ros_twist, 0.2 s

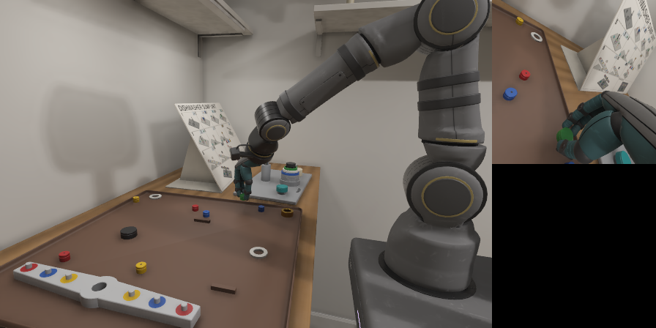R 436 -109 53, 0 0 -100, 63 -78 0, 14, tips 13 23 104, 20 50 106, 6 49 105. Base. Camera 260 514 283, 26 -94 -23, -96 -27 3

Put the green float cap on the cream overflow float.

twist: {linear: {x: -0.051, y: -0.207, z: 0.090}, angular: {x: 0.00, y: -0.01, z: -0.10}}
gripper: {position: 0.000}
thumb: {thumb_x: 0.000, thumb_y: 0.000, thumb_z: 0.000}
index: {index_x: 0.000, index_y: 0.000, index_z: 0.000}
middle: {middle_x: 0.000, middle_y: 0.000, middle_z: 0.000}
cmd_vel: {linear: {x: 0.000, y: 0.000}, angular: {z: 0.00}}
